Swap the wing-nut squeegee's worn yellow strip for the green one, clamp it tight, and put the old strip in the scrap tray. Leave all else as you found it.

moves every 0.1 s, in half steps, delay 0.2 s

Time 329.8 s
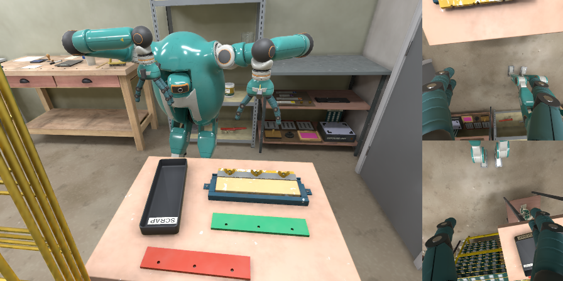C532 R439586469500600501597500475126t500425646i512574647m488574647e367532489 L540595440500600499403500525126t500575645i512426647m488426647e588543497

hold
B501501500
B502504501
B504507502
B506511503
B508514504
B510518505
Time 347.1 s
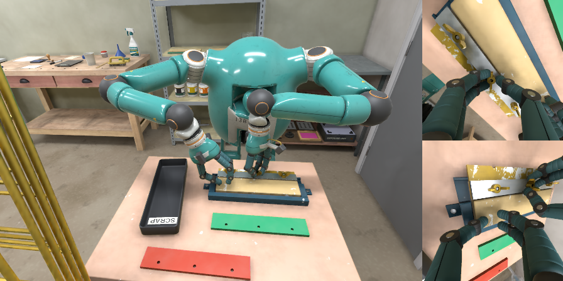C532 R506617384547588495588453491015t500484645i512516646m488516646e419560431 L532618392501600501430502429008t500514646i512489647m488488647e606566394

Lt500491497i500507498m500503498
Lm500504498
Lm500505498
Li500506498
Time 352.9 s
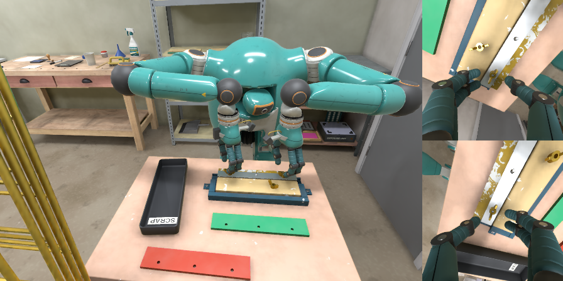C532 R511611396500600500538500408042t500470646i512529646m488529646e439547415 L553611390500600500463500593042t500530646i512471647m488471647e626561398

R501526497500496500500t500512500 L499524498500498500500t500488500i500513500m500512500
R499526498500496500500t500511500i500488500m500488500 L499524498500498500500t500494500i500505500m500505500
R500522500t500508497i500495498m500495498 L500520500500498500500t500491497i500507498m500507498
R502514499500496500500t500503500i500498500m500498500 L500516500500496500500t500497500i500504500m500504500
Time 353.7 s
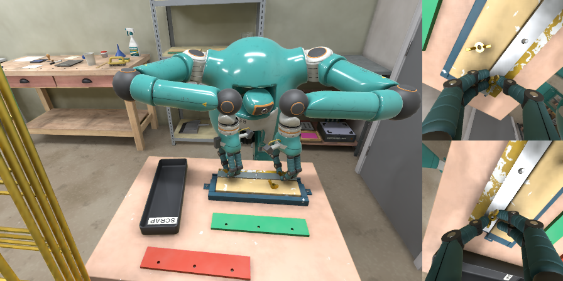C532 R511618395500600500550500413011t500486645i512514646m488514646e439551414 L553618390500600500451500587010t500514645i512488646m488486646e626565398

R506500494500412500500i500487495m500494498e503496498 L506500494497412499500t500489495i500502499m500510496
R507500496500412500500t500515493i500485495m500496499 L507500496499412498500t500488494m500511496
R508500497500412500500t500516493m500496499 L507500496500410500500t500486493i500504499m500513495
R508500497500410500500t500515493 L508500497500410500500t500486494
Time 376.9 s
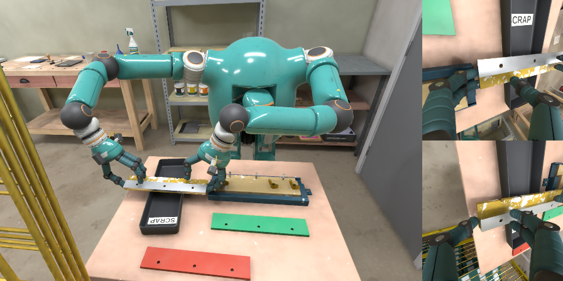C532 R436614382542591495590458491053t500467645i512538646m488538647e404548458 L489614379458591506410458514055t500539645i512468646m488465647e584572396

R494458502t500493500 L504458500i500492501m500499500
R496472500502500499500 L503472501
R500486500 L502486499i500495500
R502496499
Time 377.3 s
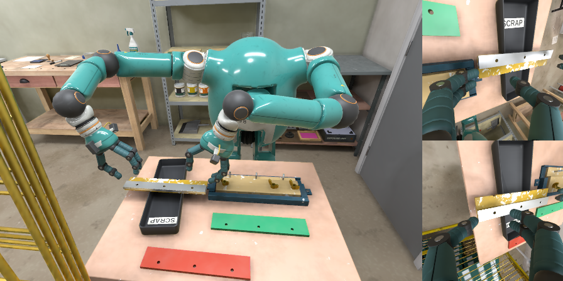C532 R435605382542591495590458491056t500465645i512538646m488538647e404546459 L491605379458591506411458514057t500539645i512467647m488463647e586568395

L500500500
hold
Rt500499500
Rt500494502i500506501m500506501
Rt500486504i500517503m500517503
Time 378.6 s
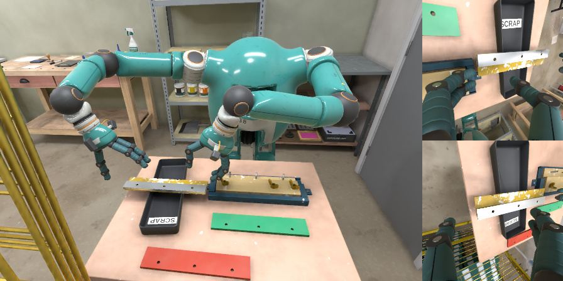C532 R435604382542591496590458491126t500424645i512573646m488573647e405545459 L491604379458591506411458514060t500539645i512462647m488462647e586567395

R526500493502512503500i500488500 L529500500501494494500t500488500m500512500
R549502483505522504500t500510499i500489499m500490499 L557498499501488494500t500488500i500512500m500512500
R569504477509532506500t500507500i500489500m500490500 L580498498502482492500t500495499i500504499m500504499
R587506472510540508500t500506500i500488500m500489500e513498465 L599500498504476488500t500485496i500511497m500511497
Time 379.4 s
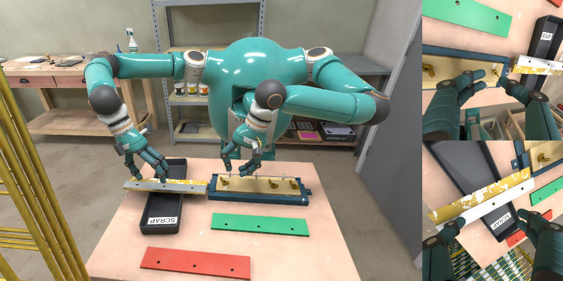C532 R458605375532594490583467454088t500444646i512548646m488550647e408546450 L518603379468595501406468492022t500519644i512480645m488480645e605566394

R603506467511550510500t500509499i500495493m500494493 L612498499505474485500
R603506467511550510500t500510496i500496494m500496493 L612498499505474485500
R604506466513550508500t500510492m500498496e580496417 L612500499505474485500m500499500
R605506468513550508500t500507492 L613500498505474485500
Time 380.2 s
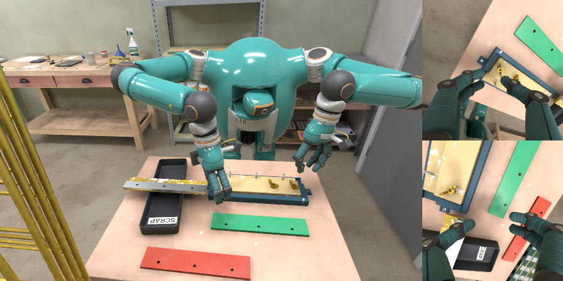C532 R504608360510599492531490405055t500463636i512534634m488535634e439546415 L568603379489599498412489454027t500523645i512478647m488478647e641560405

R598512470511546510500t500500499i500501500m500500499 L588498500502480489500
R573528477507534507500t500500497m500501500 L562500500502486492500
R542548485502520503500 L536500501501492494500
R516546492500508500500 L516500499
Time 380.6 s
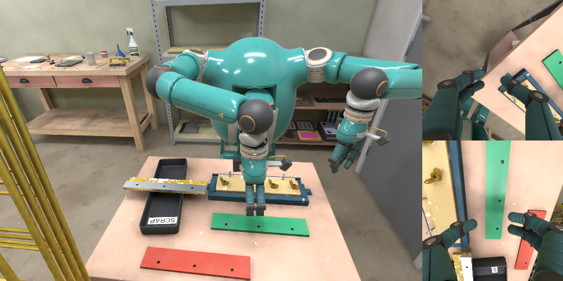C532 R525610353501600499496499400050t500466635i512533634m488533633e466547404 L590603379498600499421498439027t500523645i512478647m488478647e654556415

R503532498500502500500
R500516500
hold
hold
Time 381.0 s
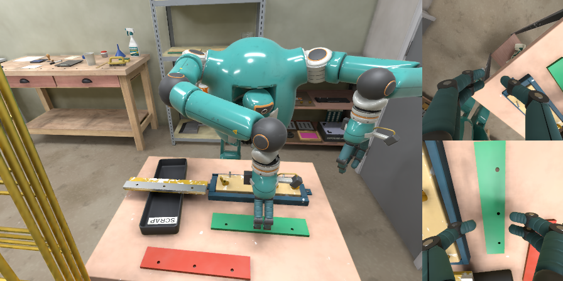C532 R529619352500600500490500401053t500464633i512535634m488534634e475552403 L593603379500600500422500437027t500523645i512478647m488478647e657556417

hold
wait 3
R500508500
R499518498
R498532497
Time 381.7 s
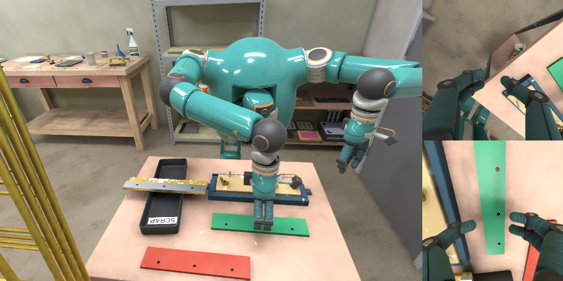C532 R529619352500600500490500400053t500464633i512535634m488534634e475553403 L593603379500600500422500437027t500523645i512478647m488478647e656556417

R497540495
R498536497
R500524500
R500514500
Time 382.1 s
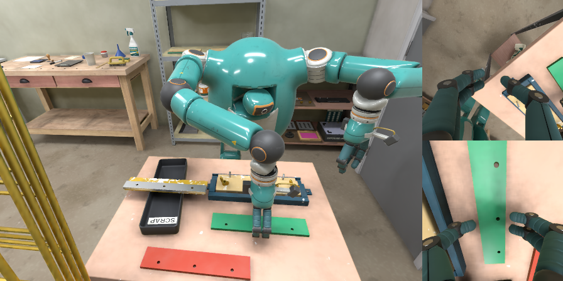C532 R528626351500600500490500400053t500464633i512535634m488534634e475556403 L593603379500600500422500437027t500523645i512478647m488478647e656556417

R500510500
R500508500
hold
hold
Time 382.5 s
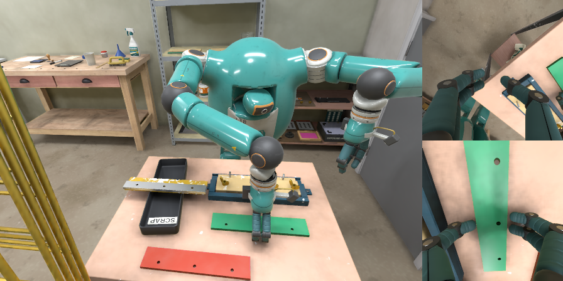C532 R528629351500600500490500400053t500464632i512535634m488534634e476559403 L593603379500600500422500437027t500523645i512478647m488478647e656556417

Rt500505497i500495497m500495497
R500506500
R500506500i500495497
R500504500t500498502i500501500m500501500
Rt500501501i500499500m500499500
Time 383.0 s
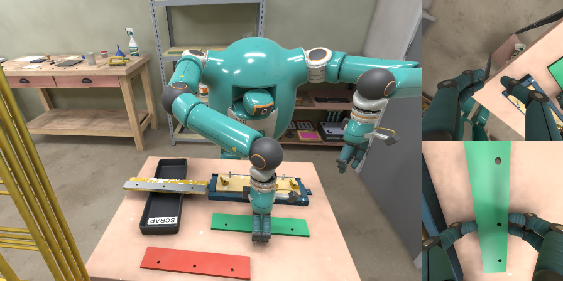C532 R528630351500600500490500400047t500467630i512531631m488531631e476559403 L593603379500600500422500437027t500523645i512478647m488478647e656556417

Rt500505500i500497499m500497499
Rt500508499i500494498m500494498
hold
Rt500508497i500493498m500493498
hold
hold
Rt500507497m500493498
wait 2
R500494500
R500482500e498484501
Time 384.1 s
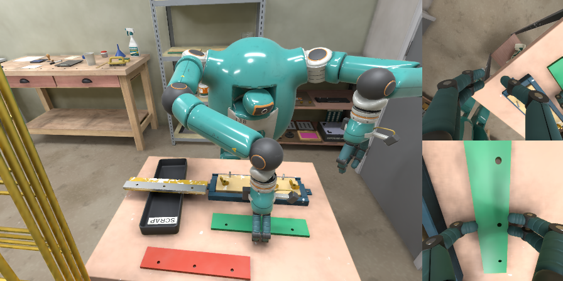C532 R528630351500600500490500400045t500468630i512531631m488530631e476559403 L593603379500600500422500437027t500523645i512478647m488478647e656556417

R500464500e498474501
R500450500e496470500
R502438506e491466501
R502436518e485464503
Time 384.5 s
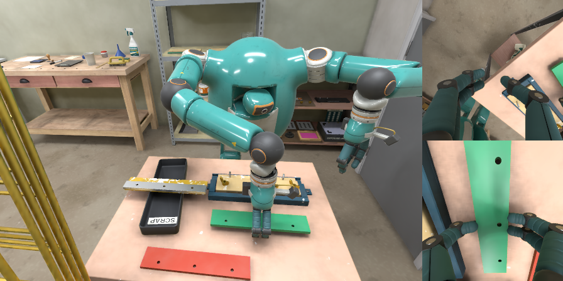C532 R528625351500600500490500400045t500468630i512530631m488530631e475556403 L593603379500600500422500437027t500523645i512478647m488478647e656555417

R506450546e468466506
R511478579e456478509
R511494595e454484510
R513498597e463486509
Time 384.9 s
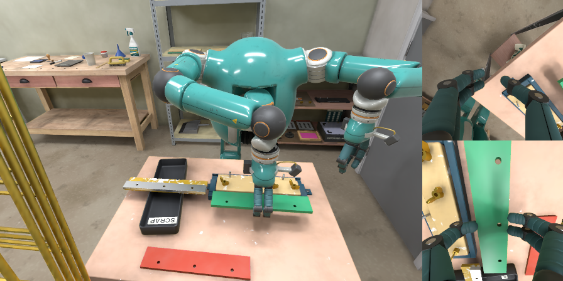C532 R529614359500600500490500400045t500468630i512530631m488530631e471549403 L593603379500600500422500437027t500523645i512478647m488478647e656555417

R513504589e473492506
R512502573e482494505
R506506546
R504508521
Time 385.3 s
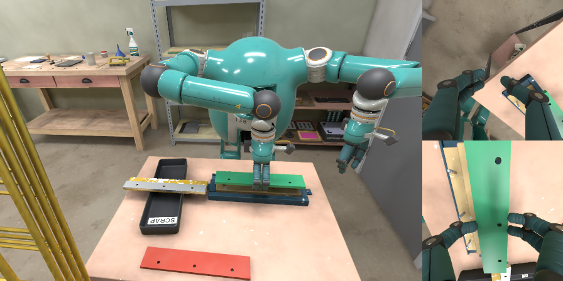C532 R532614379500600500490500400045t500468630i512530631m488530631e463546405 L593603379500600500422500437027t500523645i512478647m488478647e656555417

R501510509
hold
hold
hold
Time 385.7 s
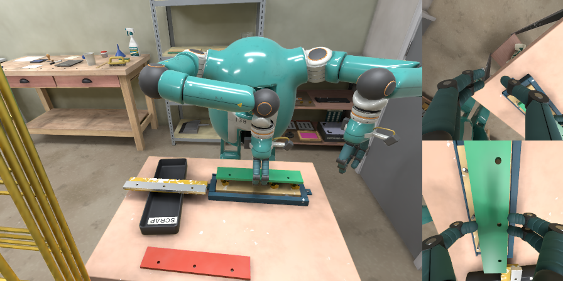C532 R532615384500600500490500400045t500468630i512530631m488530631e462546405 L593603379500600500422500437027t500523645i512478647m488478647e656555417

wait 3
R500500512
R502502525
R503504538499500498500
R504504547
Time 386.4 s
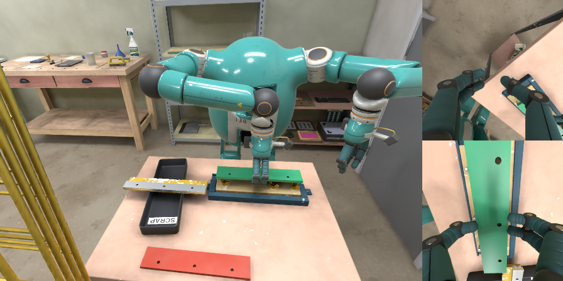C532 R532615385500600500490500400045t500468630i512530631m488530631e461546406 L593603379500600500422500437027t500523645i512478647m488478647e656555417

R504506543
R503510534
R503516519
R502516506
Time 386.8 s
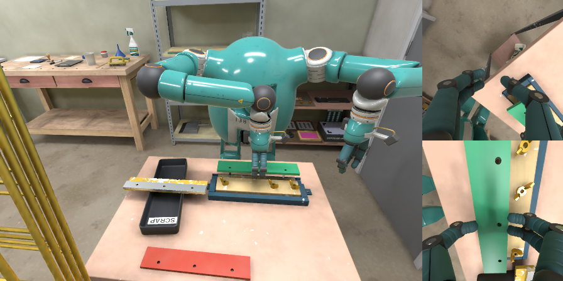C532 R533616395501600499490500401045t500468630i512530631m488530631e460546406 L593603379500600500422500437027t500523645i512478647m488478647e656555417

R500510500
hold
hold
hold
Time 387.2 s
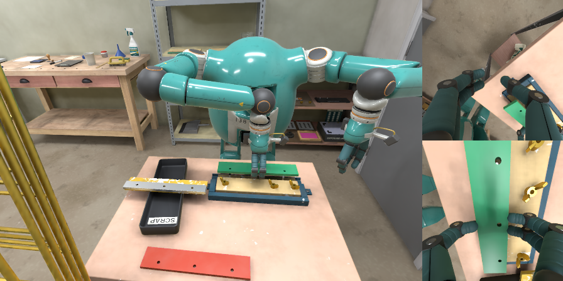C532 R533619396501600500490500401045t500468630i512530631m488530631e460548406 L593603379500600500422500437027t500523645i512478647m488478647e656555417

R500500500
R498502501
R498506501
R498508501
R500508500
R500508500
R500508500
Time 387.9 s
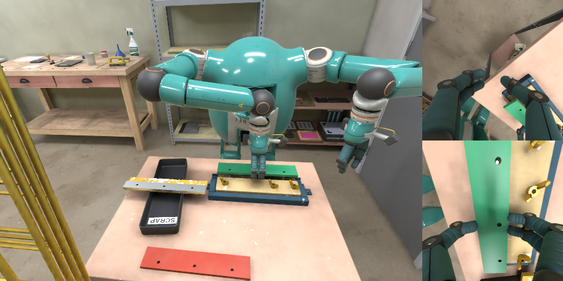C532 R533620396501600500490500401045t500468630i512530631m488530631e460549406 L593603379500600500422500437027t500523645i512478647m488478647e656555417

R500508500
R500506500
hold
hold
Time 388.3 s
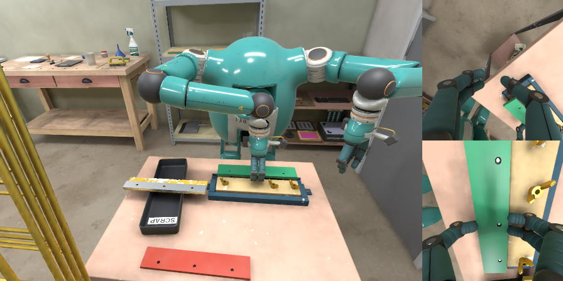C532 R533622396501600500490500400045t500468630i512530631m488530631e460550406 L593603379500600500422500437027t500523645i512478647m488478647e656555417

R500500500
hold
Rt500504498i500497499m500497499
Rt500501500i500499500m500499500
R500498500t500499500i500502500m500502500
R500496500t500497501i500503502m500503502
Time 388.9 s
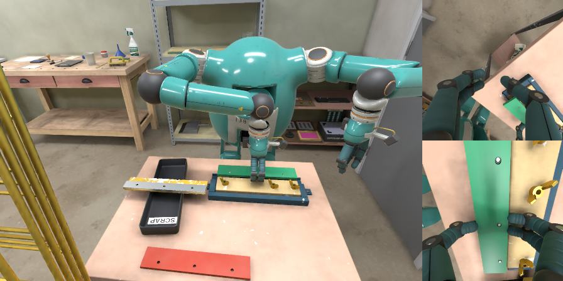C532 R533623396501600500490500400046t500468630i512530631m488530631e460550406 L593603379500600500422500437027t500523645i512478647m488478647e656555417

R500488500t500497501i500504504m500504504e500486500
R500478500t500497503
R498462501t500498502
R494442499t500500501
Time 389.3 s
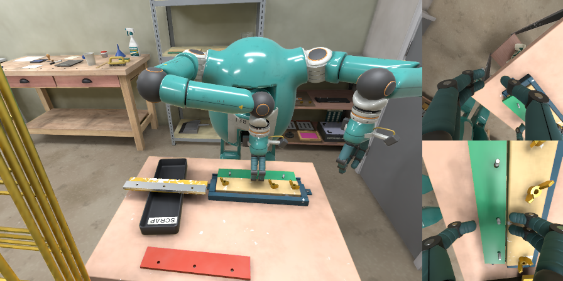C532 R533621396501600500490500401052t500465631i512534633m488534633e460549406 L593603379500600500422500437027t500523645i512478647m488478647e656555417

R470444493
R431466482t500500501
R405486475498500501500
R396496472e416492543
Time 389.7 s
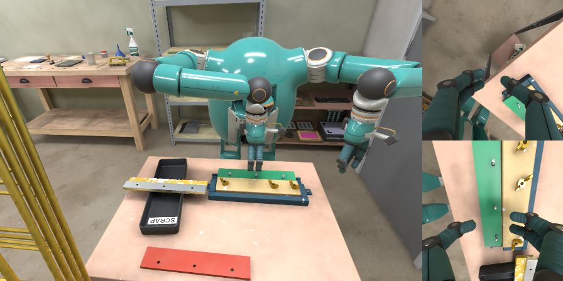C532 R528610395501600500490500400054t500464632i512535635m488535635e456543407 L593603379500600500422500437027t500523645i512478647m488478647e656555417

R393500471498500501500e419492548
R393500474e426494551 L500500500
R393502474498500501500
R393498471
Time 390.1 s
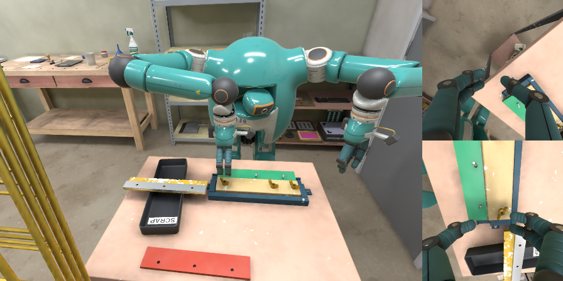C532 R505609389500600498490498401054t500464634i512535635m488535635e438541416 L593603379500600500422500437027t500523645i512478647m488478647e656555417

R393500471498500501500
R393500471
R400500474497500502500
R411500477
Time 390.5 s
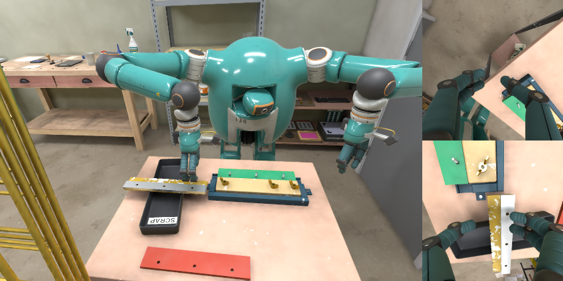C532 R481609383500600497490497401054t500464634i512535635m488535635e424542428 L593603379500600500422500437027t500523645i512478647m488478647e656555417

R431500482
R457502489
R478504495e495494508
R493502497
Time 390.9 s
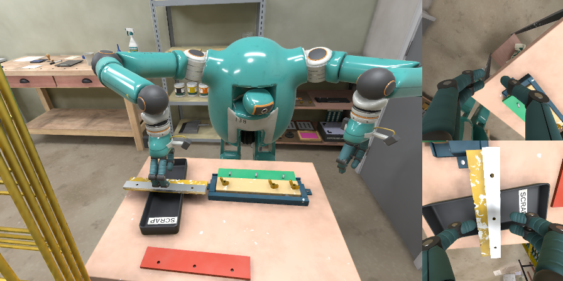C532 R464609378500600496490496401054t500464634i512535635m488535635e417542437 L593603379500600500422500437027t500523645i512478647m488478647e656555417

R499500498
hold
hold
hold
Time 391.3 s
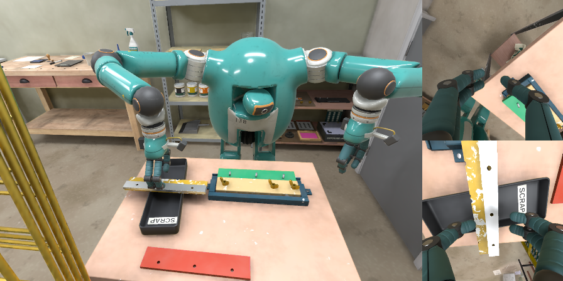C532 R462610377500600496490496401054t500464634i512535635m488535635e416541438 L593603379500600500422500437027t500523645i512478647m488478647e656556417

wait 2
R500508500t500505496i500495496m500495496
R500518500
R500532500
R502540499i500496499m500496499
R501534497i500496499m500496499
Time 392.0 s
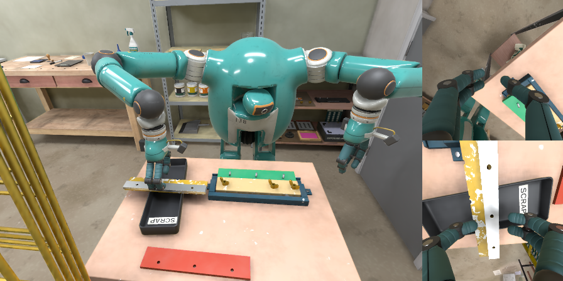C532 R462612377500600496490496401046t500468630i512531631m488531631e416542437 L593603379500600500422500437027t500523645i512478647m488478647e656556417

R499524498t500501500m500496500
R500516500t500502500
R500510500t500504500m500499500
R500506500t500505499i500498499m500499499
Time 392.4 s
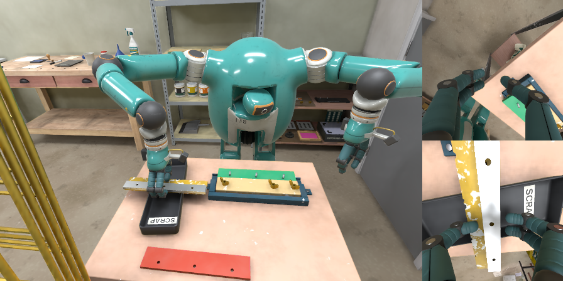C532 R462619377500600496490496401041t500469629i512527630m488527631e416545436 L593603379500600500422500437027t500523645i512478647m488478647e656556417

Rt500507499i500496499m500497499
Rt500507498i500495498m500496498
Ri500496499
Rt500500502i500498501m500497501
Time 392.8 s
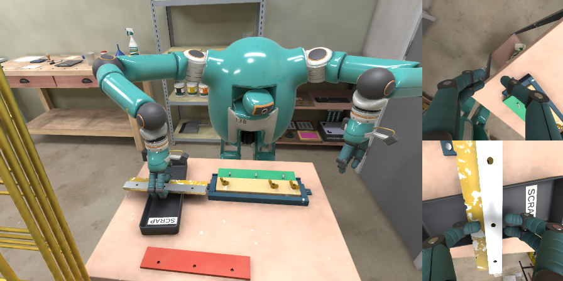C532 R462620377500600496490496401034t500474628i512525630m488525630e416546436 L593603379500600500422500437027t500523645i512478647m488478647e656556417

Rt500500503i500497502m500497502
Rt500501503i500497502m500497502
Rt500502502i500496501m500495501
Rt500498501i500499500m500498500
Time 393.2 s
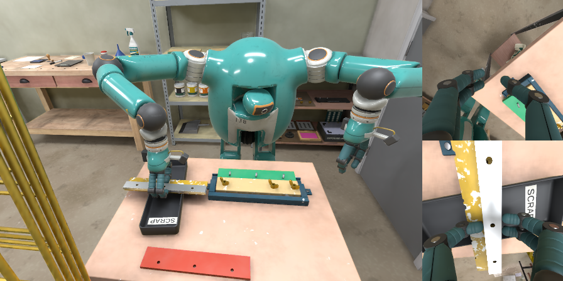C532 R462620377500600496490496401027t500477628i512522630m488522631e416546436 L593603379500600500422500437027t500523645i512478647m488478647e656556417

Rt500505498i500495497m500495497
Rt500512494i500489494m500489494
Rt500518490i500485492m500485491
Rt500517491m500486493
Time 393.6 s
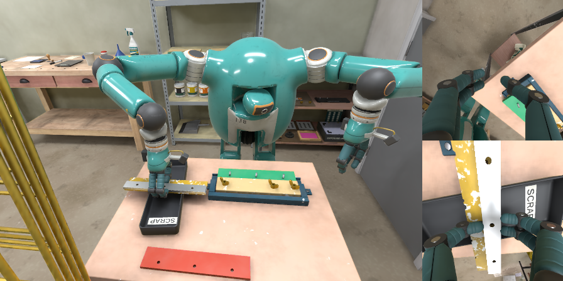C532 R462620377500600496490496401024t500478628i512520630m488519630e416546436 L593603379500600500422500437027t500523645i512478647m488478647e656556417

Rt500518491i500486494m500486494
Rt500518490
hold
Rt500518490m500485493
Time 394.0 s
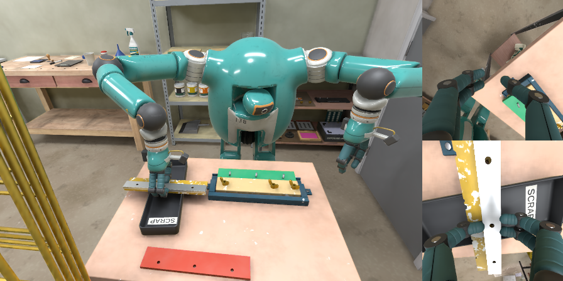C532 R462620377500600496490496401022t500479628i512518629m488518630e416546436 L593603379500600500422500437027t500523645i512478647m488478647e656556417

hold
hold
R500496500
R502486499
R510472501
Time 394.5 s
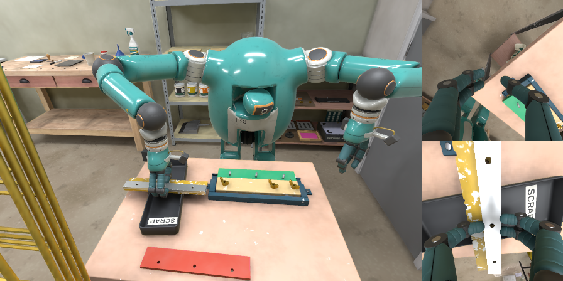C532 R462620377500600496490496401022t500479628i512518630m488518630e416546436 L593603379500600500422500437027t500523645i512478647m488478647e656556417

R524462504
R555474507
R586492508503500501500e533494459
R601498509
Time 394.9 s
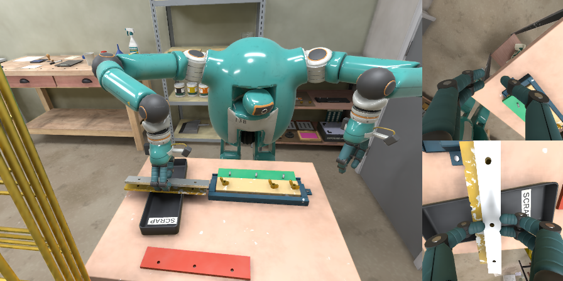C532 R466614378500600496490496401022t500479629i512519630m488518630e417544436 L593603379500600500422500437027t500523645i512478647m488478647e656555417

R605498511502500499500
R606502513502500499500
R606500513502500499500
R606498513502500499500e569500448
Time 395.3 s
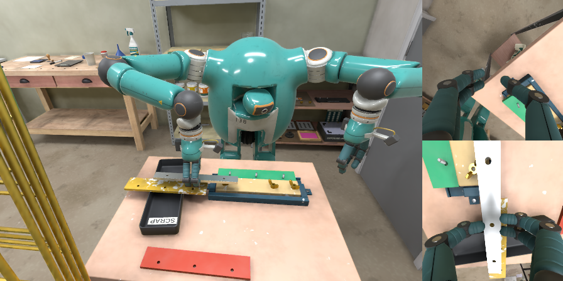C532 R488613380500600497490497401022t500479629i512519630m488518630e426544425 L593603379500600500422500437027t500523645i512478647m488478647e656555417

R605500511502500499500t500518488e574498452
R606500513502498499500e581502455
R601500513502498499500e581504460
R591500512502500499500e576504467
